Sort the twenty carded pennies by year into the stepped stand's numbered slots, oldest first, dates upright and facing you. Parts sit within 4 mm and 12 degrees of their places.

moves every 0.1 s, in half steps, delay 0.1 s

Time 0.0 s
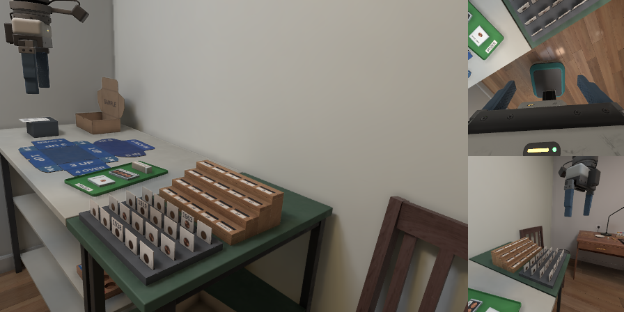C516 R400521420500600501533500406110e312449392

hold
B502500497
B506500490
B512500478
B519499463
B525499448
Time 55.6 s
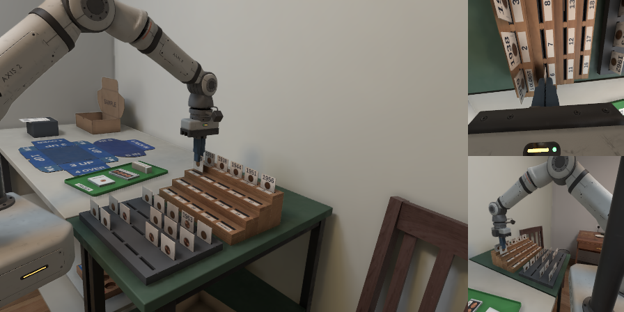C516 R478576490500600500425500434001e422478426

hold
R500504498
R500510498
R500516498
R500518500
R498516500
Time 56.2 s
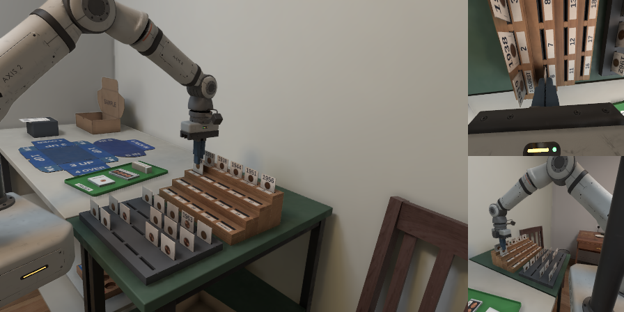C516 R478579490500600500425500434001e422479426

R498514500
R500510500
hold
hold
R500504500
hold
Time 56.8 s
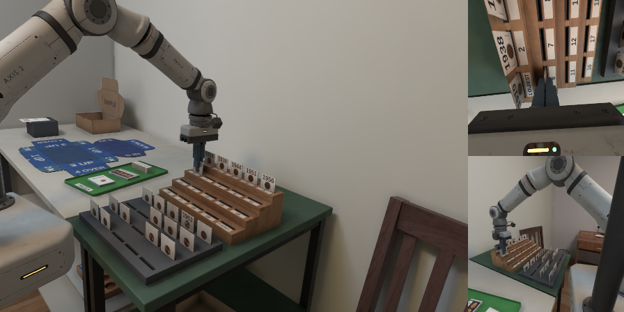C516 R477580490500600501425500433001e423480427

hold
R500502500498500500517
hold
hold
hold
hold
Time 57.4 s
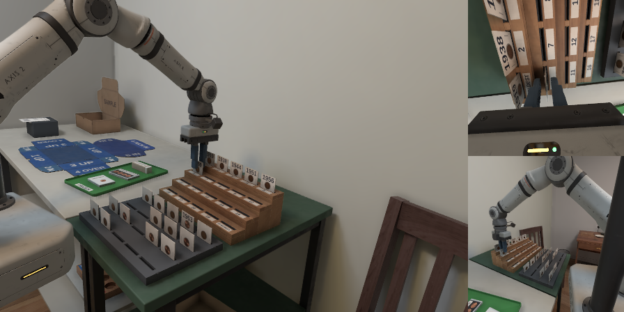C516 R477581490500600500425500433018e423480427

R500500500
R500496500
R500490500
R500478498
R500464498
R497462486
R494474468
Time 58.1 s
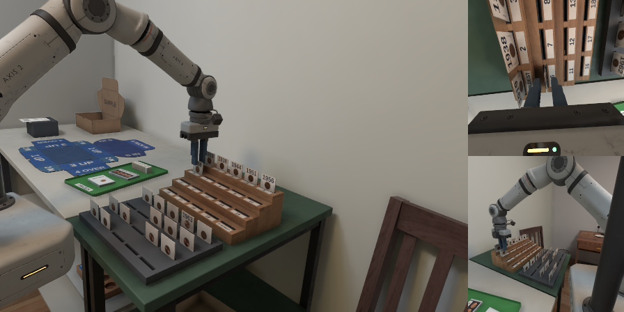C516 R477576490500600500425500433018e421477425

R489490439
R486496411500498500500
R481500391
R479502382500498500500
R479514382500498500500
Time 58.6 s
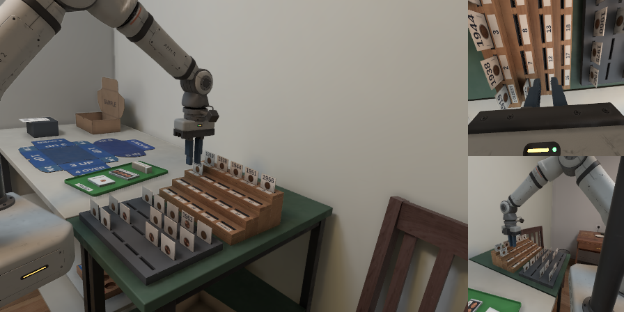C516 R474574470500600500426500433018e416466411

R478532380
R478548388498498500500
R481554400498498500500
R487546425
R492532452500498500500
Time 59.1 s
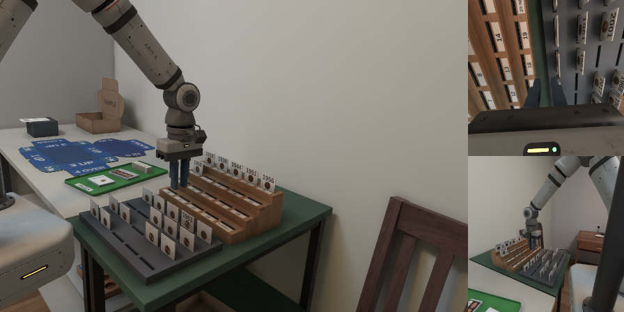C516 R469583442500600500427500432018e414460400

R495516479
hold
hold
hold
hold
R500510500
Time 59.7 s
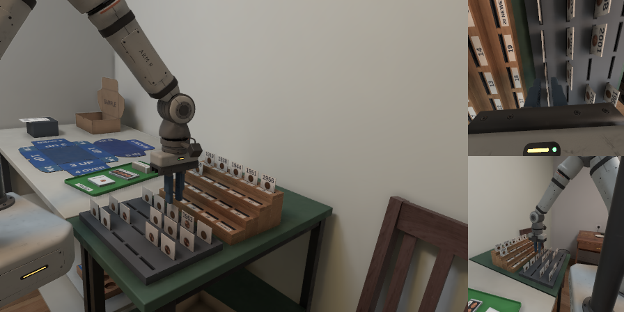C516 R468586438500600500428500431018e415460400

R500520502
R499530502
R499532502
R500528500
R500518500500500500495
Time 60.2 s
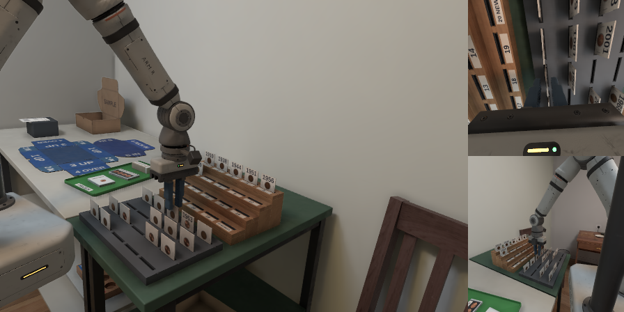C516 R468593438500600500428500431018e418463402

R500508500
hold
hold
R500498500500500500496
hold
